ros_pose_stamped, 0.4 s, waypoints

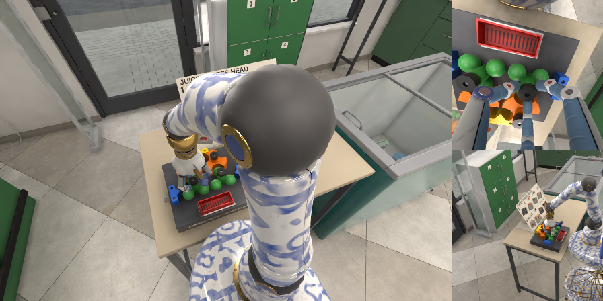R 371 102 114, 0 0 -100, 30 96 0, 32, tips 0 -23 147, 21 12 147, -21 12 147. Base. Head -21 51. Camera 11 124 694, 59 -22 -78, -35 -94 0
pose: {position: {x: 0.3713, y: 0.1022, z: 0.1143}, orientation: {x: -0.150, y: -0.989, z: -0.001, w: 0.001}}
gripper: {position: 0.0322}
thumb: {thumb_x: 0.0000, thumb_y: -0.0235, thumb_z: 0.1468}
index: {index_x: 0.0211, index_y: 0.0122, index_z: 0.1468}
middle: {middle_x: -0.0212, middle_y: 0.0124, middle_z: 0.1471}
base: {forward: 0.0000, left: 0.0000, turn_left: 0.000}
head: {pan: -0.359, tilt: 0.890}

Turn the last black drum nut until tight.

pose: {position: {x: 0.3713, y: 0.1023, z: 0.1139}, orientation: {x: -0.150, y: -0.989, z: -0.001, w: 0.001}}
gripper: {position: 0.0094}
thumb: {thumb_x: 0.0000, thumb_y: -0.0102, thumb_z: 0.1411}
index: {index_x: 0.0047, index_y: 0.0028, index_z: 0.1389}
middle: {middle_x: -0.0048, middle_y: 0.0030, middle_z: 0.1392}
